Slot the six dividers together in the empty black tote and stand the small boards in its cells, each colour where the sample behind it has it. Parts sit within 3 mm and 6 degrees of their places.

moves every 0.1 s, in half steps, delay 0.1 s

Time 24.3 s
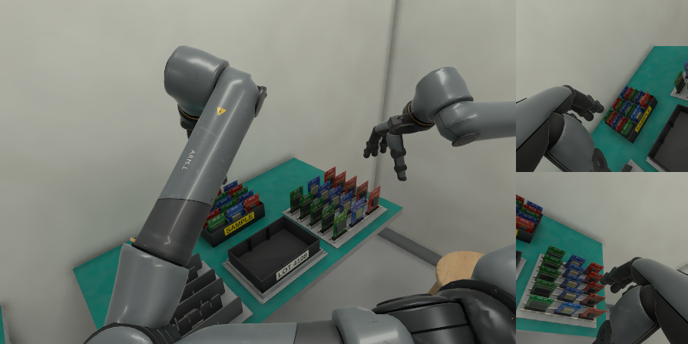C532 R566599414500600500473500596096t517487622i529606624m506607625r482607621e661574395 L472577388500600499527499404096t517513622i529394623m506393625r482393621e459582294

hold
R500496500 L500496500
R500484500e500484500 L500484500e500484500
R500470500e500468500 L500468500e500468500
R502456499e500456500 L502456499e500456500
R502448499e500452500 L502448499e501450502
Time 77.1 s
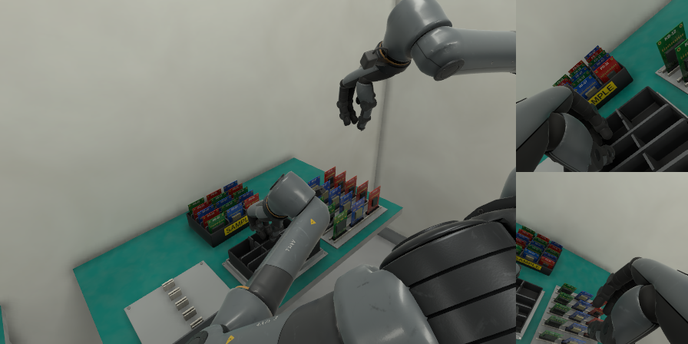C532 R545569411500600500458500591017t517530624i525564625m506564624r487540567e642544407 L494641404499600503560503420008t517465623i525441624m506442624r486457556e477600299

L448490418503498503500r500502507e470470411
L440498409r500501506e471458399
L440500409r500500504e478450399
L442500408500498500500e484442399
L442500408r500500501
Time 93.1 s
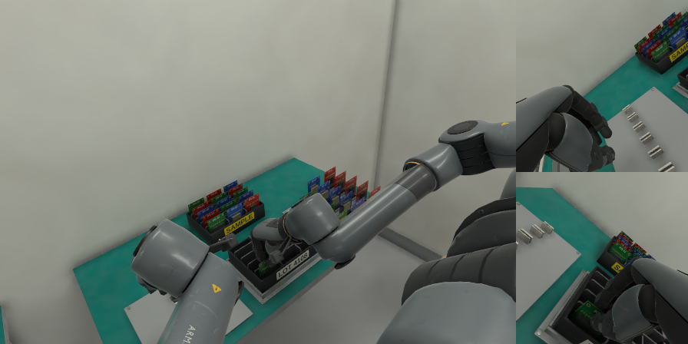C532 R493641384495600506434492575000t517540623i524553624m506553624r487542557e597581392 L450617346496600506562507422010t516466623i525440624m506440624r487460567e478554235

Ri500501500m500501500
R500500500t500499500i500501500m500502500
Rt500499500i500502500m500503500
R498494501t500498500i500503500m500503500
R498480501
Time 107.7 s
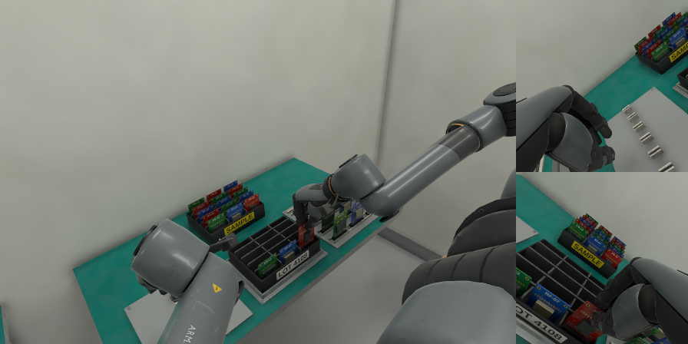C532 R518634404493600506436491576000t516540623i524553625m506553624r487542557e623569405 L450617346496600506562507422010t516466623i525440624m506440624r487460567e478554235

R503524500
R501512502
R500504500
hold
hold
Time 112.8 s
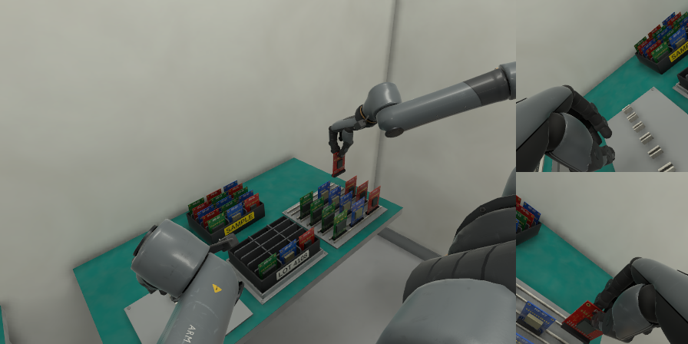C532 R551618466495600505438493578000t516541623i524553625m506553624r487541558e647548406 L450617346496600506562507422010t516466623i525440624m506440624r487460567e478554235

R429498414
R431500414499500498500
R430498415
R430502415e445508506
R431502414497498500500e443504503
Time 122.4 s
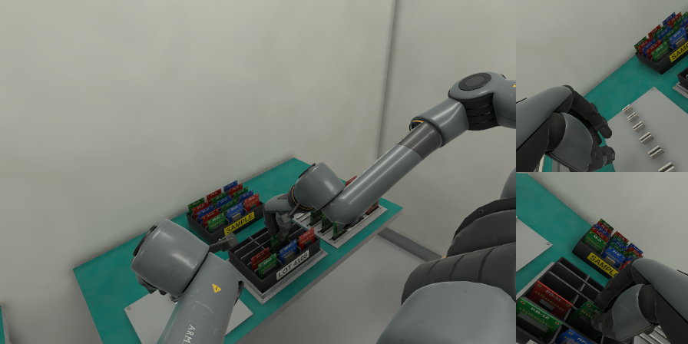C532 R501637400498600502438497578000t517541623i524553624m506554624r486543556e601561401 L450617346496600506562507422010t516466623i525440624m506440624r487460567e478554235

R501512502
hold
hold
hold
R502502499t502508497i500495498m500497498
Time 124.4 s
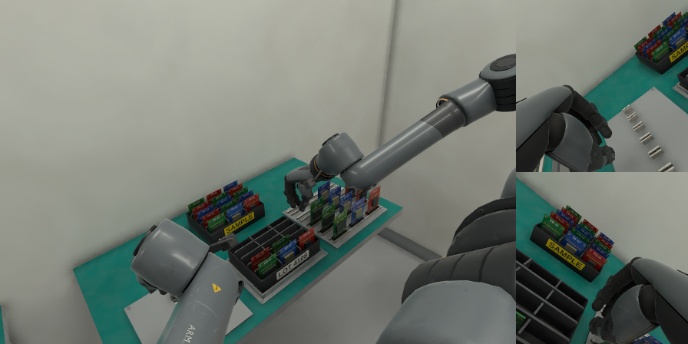C532 R515631422497600504438496578007t517535623i525559625m506559625r487540566e618555407 L450617346496600506562507422010t516466623i525440624m506440624r487460567e478554235

R559500594501500502500e552482504
R561500595
R561500595501500502500
R559506587501500502500
R545514567
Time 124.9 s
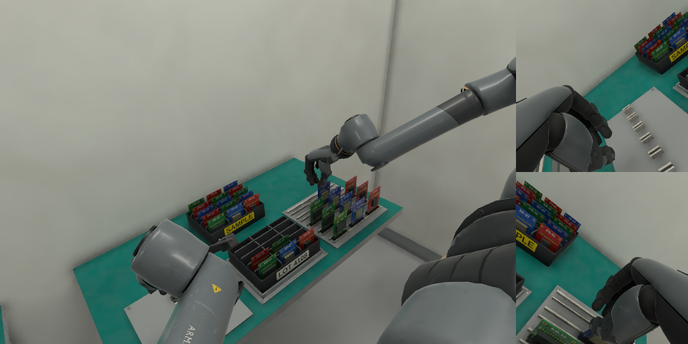C532 R532631447496600504438494578007t517535623i525559625m506559625r487540567e632552408 L450617346496600506562507422010t516466623i525440624m506440624r487460567e478554235

R529524544
R512518521e502506499
Re496500501
R499498498
hold
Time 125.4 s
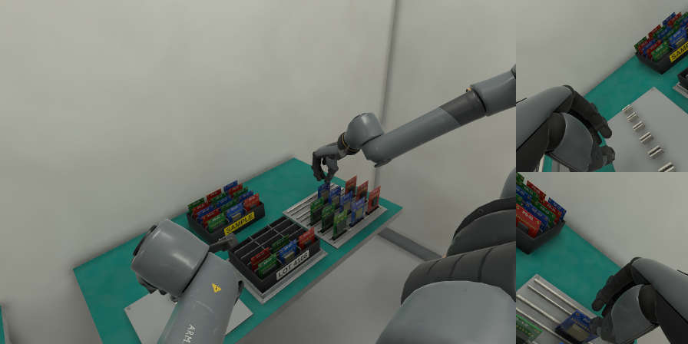C532 R539635458496600505438493578007t517535623i525559625m506559625r487540567e635553408 L450617346496600506562507422010t516466623i525440624m506440624r487460567e478554235

hold
hold
R500526500t500504500i500495500m500495500
R500546500
R500538500t500504500i500495500m500494500
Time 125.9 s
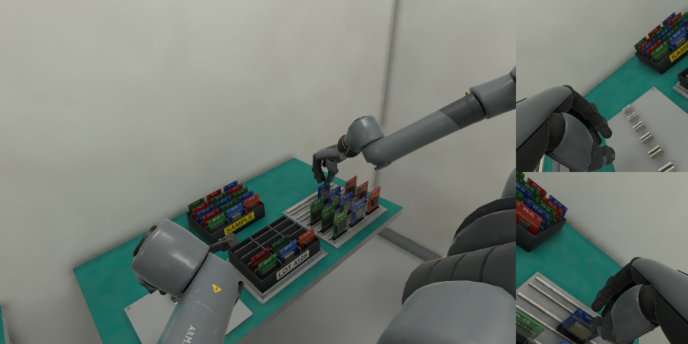C532 R539638458496600505438494578004t517537623i524557625m506556625r487540567e634555408 L450617346496600506562507422010t516466623i525440624m506440624r487460567e478554235

R498514501t500504500i500496500m500496500
R500504500501498502500t500502499i500498499m500498499
Rt501509497i500496498m500496497r500500498
R502500499500500500500t502516494i499493497m500493496r500500497
R500496500t502517493i499492497m500492496
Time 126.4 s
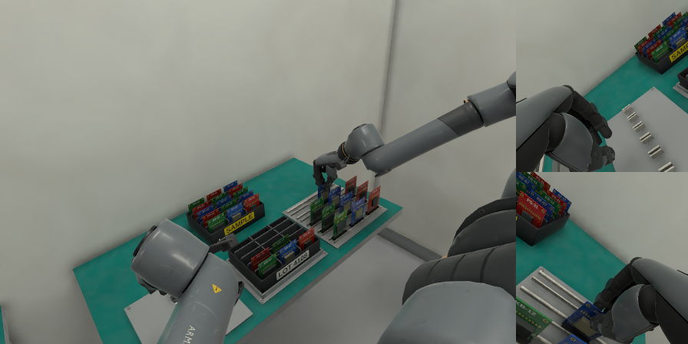C532 R539642458495600506437493577000t517539623i524553624m506553624r487540566e634559407 L450617346496600506562507422010t516466623i525440624m506440624r487460567e478554235

R500474500i499491497r500500497
R500448500m500491496r500500497e504460505
R500420500r500500497
R499404496i499491496m500492496r500500497
R491408479
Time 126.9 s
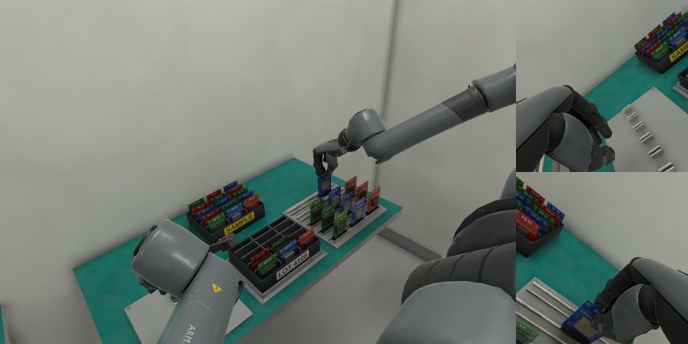C532 R539629458495600506438493578000t517540623i524553625m506552624r487540561e635551408 L450617346496600506562507422010t516466623i525440624m506440624r487460567e478554235

R480430460r500501497
R465462436499498498500e489472499
R454486416497498497500
R451500406r500501499 L500500500
R449500404499500498500
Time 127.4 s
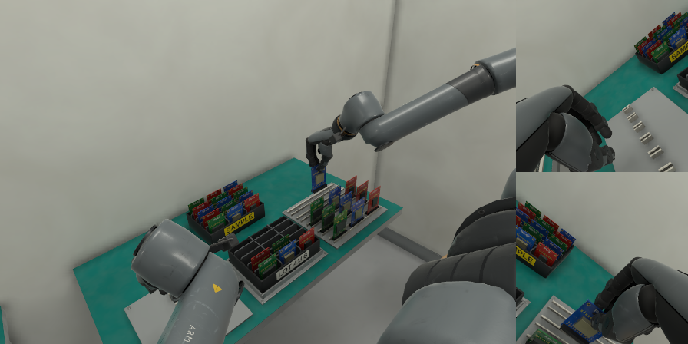C532 R530617442496600505437494577000t517540623i524553624m506552624r487541558e634542408 L450617346496600505562507422010t516466623i525440624m506440624r487460567e478554235

R451500406e456500500
R450500409497498500500
R451504406496498498500
R453512412
R465528436
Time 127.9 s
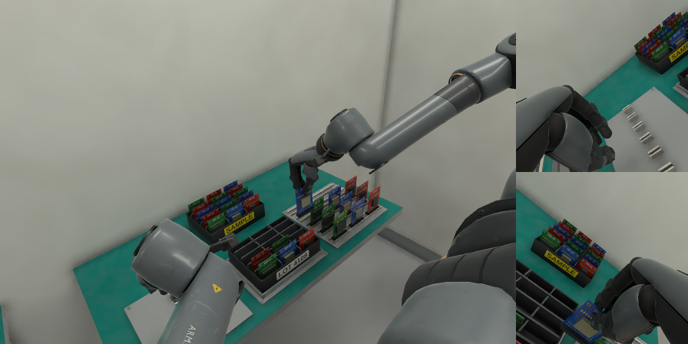C532 R517617417497600503436496577000t517540623i524553624m506552624r487542557e623544408 L450617346496600506562507422010t516466623i525440624m506440624r487460567e478554235

R481540464e472522497
R496530485
R500510497
hold
hold
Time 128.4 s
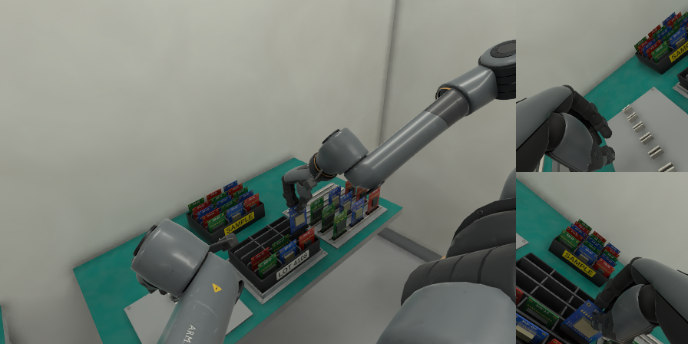C532 R513623410497600503436496577000t517540623i524553624m506552624r487542557e615548407 L450617346496600505562507422010t516466623i525440624m506440624r487460567e478554235

R499510498501496502500
R502524499504492505500
R502542499
R503554500501498502500
R500554500e492530496
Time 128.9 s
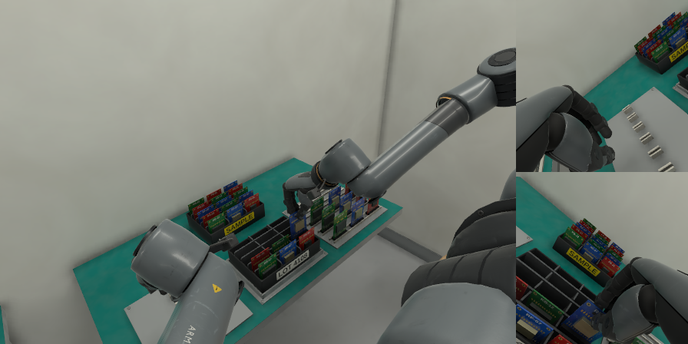C532 R513630410495600504434494574000t517540623i524553624m506552624r487542557e616552407 L450617346496600506562507422010t516466623i525440624m506440624r487460567e478554235

R500550500e492522496
R502538499e492520496
R502524499e497520497
R501510502e499510498
hold
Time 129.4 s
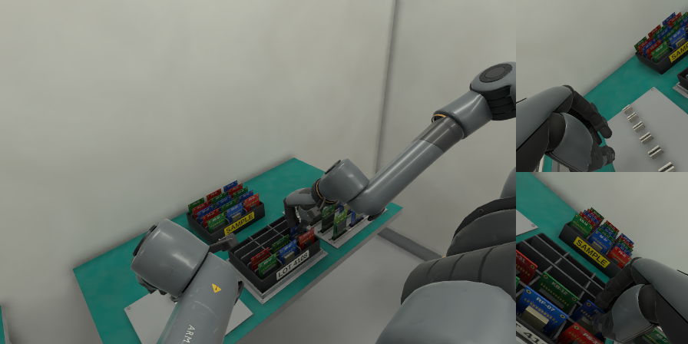C532 R513640410495600504433494574000t517540623i524553624m506552624r487542557e614558406 L450617346496600506562507422010t516466623i525440624m506440624r487460567e478554235

hold
hold
R499502498t502508497i500496498m500496498
R502504499t499500500i500499500m500499500
R502504499t500499500i500501500m500501500
Rt500499500i500501500m500502500
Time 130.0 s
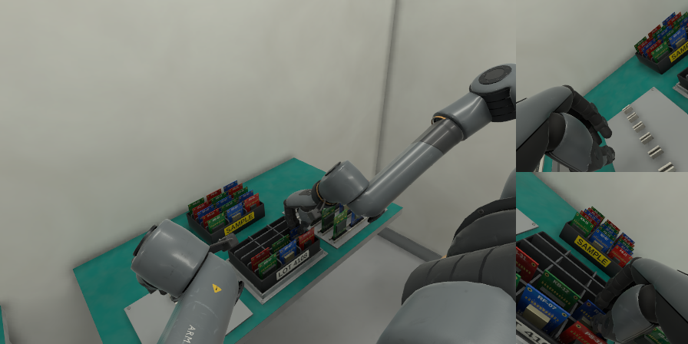C532 R513641410495600504433493574000t517539623i524554624m506552625r487542557e614559406 L450617346496600506562507422010t516466623i525440624m506440624r487460567e478554235

R500500500t500499500i500502500m500503500
R500494500t500498500i500503500m500503500
R498478501
R503462503i500503500m500504500r500499503
R510458512r500499505
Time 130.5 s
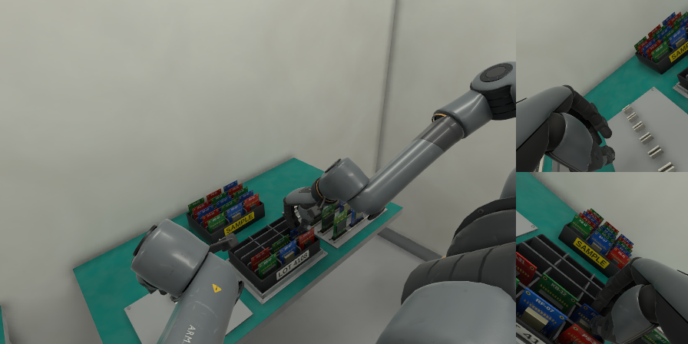C532 R513639410495600504433494574004t516536623i524557624m506556625r487542557e615558406 L450617346496600506562507422010t516466623i525440624m506440624r487460567e478554235

R522462526t500499500r500499505
R539474551500502500500r500499506e543470508
R556488571e553472508
R563498580500504500500r500500503
R563500580r500500502
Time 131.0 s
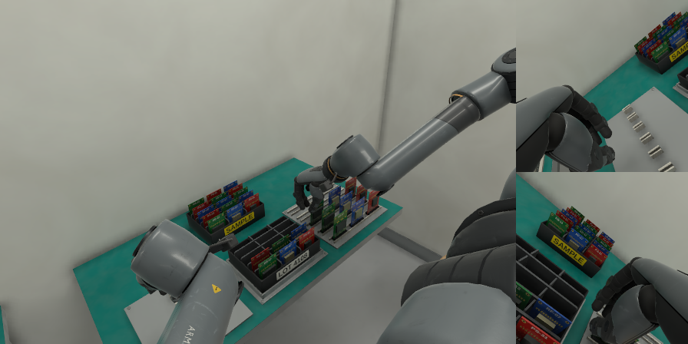C532 R523631422495600505434493575007t516535623i525559625m506559625r487540565e624551408 L450617346496600506562507422010t516466623i525440624m506440624r487460567e478554235

R565502579502502499500
R563500580502504499500e549488496
R563500580e543486496
R560504575500504500500e539488497
R544514557
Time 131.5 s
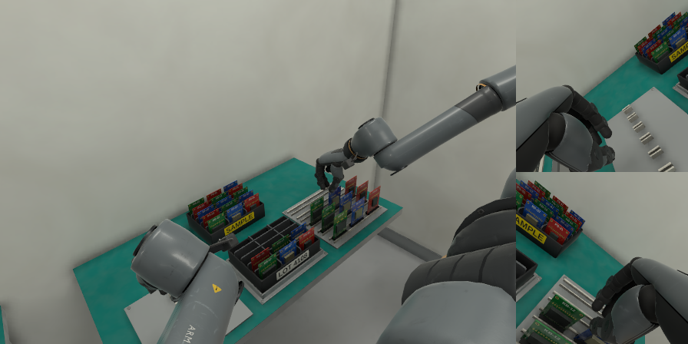C532 R540631443496600505437493577007t516535623i525559625m506559625r487540567e638548408 L450617346496600506562507422010t516466623i525440624m506440624r487460567e478554235

R528524534
R513520515
hold
hold
hold
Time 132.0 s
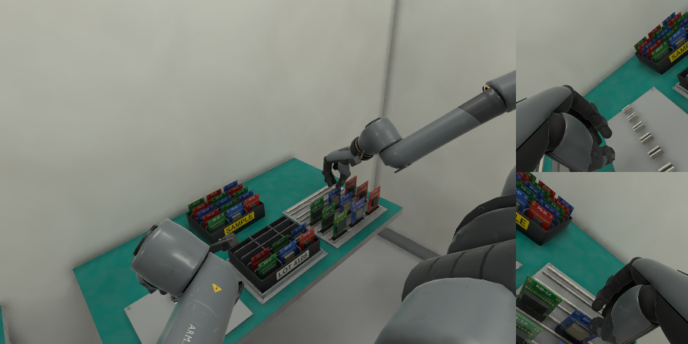C532 R545635450496600505437493578007t516535623i525559625m506559625r487540567e642550407 L450617346496600506562507422010t516466623i525440624m506440624r487460567e478554235

hold
hold
R500524500t500503501i500495500m500495500
R499544498
R500536497t500504500i500495500m500495500
R500514500t500506500i500496500m500495500
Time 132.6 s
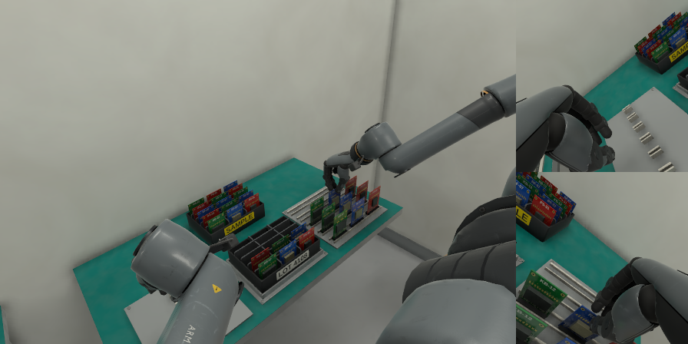C532 R545640450496600505437493578002t516537624i524555625m506556625r487540567e641553407 L450617346496600506562507422010t516466623i525440624m506440624r487460567e478554235

Rt501506498i500497499m500497499r500500499
Rt502512496i500494498m500495497r500500497
Rt503518492i499491496m500492495
R500496500r500500497
R500474500t502518493i499490496m500491496r500500497
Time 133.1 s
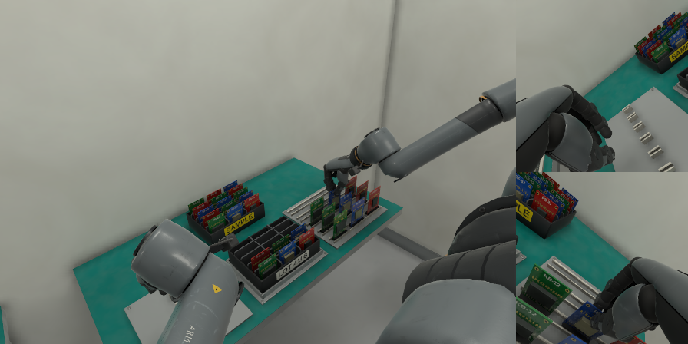C532 R545642450496600505437493578000t517540623i524553625m506553624r487540564e641554407 L450617346496600506562507422010t516466623i525440624m506440624r487460567e478554235

R500444500r500500497e508458501
R500414500r500500497e509438498
R497400497e516432494
R479410481r500500497e499444496
R458432462
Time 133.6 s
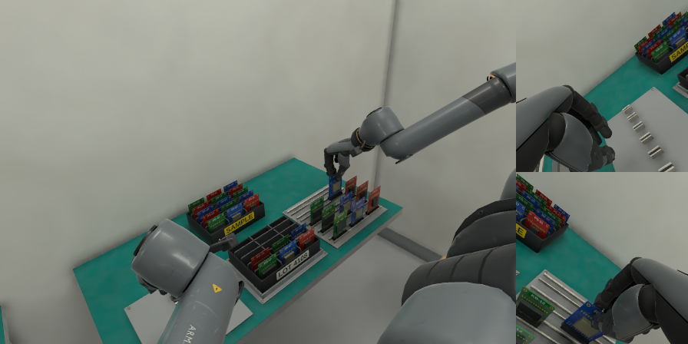C532 R545625450495600506438493578000t516540623i524553625m506553625r487540560e643543407 L450617346495600506562507422010t516466623i525440624m506440624r487460567e478554235

R437466443
R421490430499498498500r500501499
R415500425499498498500e427504506
R416500427e423502501
R418498425r500501499e422506497
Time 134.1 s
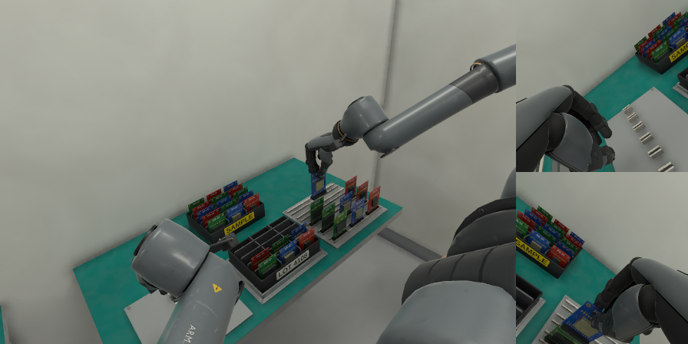C532 R528616434496600505437494577000t516540623i524553625m506553625r487541558e631540407 L450617346496600505562507422010t516466623i525440624m506440624r487460567e478554235

R419500424497500500500e421510493
R418500425e416508486
R418500425500498500500e414512480
R415498425500498500500e417510475
R416500424e414512468
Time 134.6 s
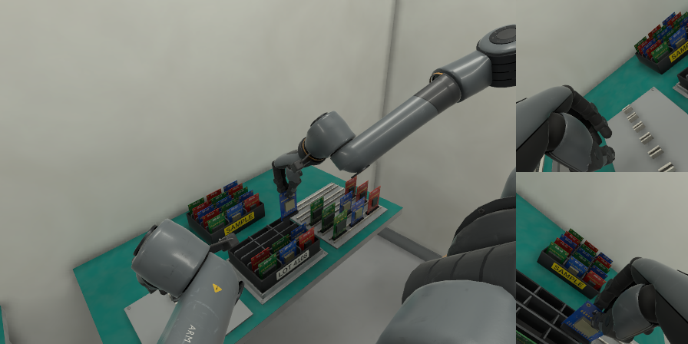C532 R508616417497600503437495577000t516540623i524553625m506553625r487542557e609542405 L450617346496600505562507422010t516466623i525440624m506440624r487460567e478554235

R418504425e417514462
R423510429500498500500e420516457
R445528449
R469542471
R490530490498500501500
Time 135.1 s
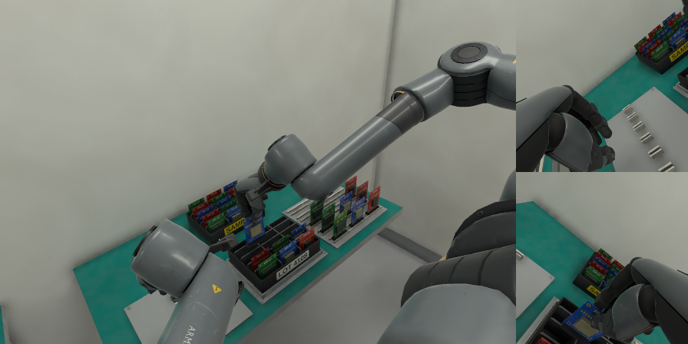C532 R486618397497600503436496576000t516540623i524553625m506553625r487542557e588546395 L450617346495600506562507422010t516466623i525440624m506440624r487460567e478555235

hold
R503500503
hold
hold
hold
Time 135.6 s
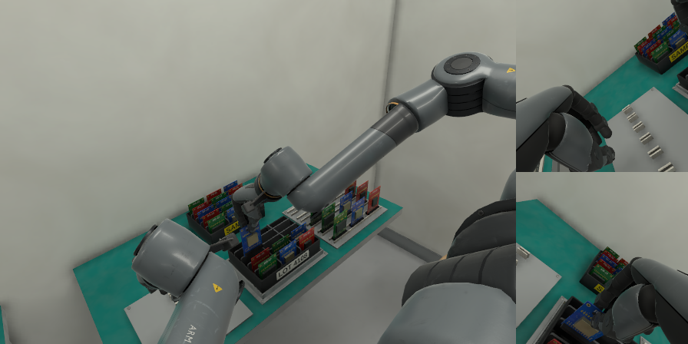C532 R483623395497600502436496576000t516540623i524553625m506553625r487542557e586549393 L450617346496600506562507422010t516466623i525440624m506440624r487460567e478554235

R502510499502498499500
R500522497
R500540497
R500552500501498502500
R500556500e494528492
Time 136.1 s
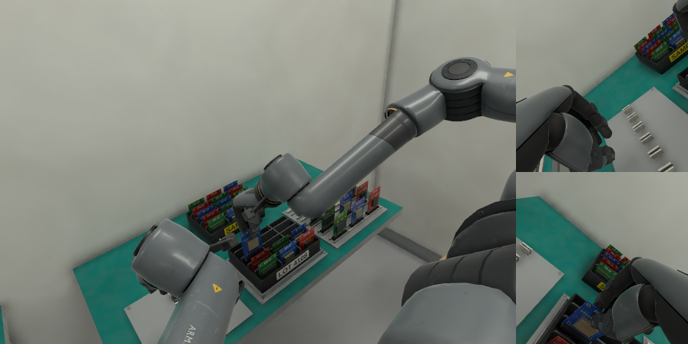C532 R483628395498600503435496576000t516540623i524553625m506553625r487542557e585552393 L450617346496600506562507422010t516466623i525440624m506440624r487460567e478554235

R501550502
R502536499
R502524499
R500512500
R500504500
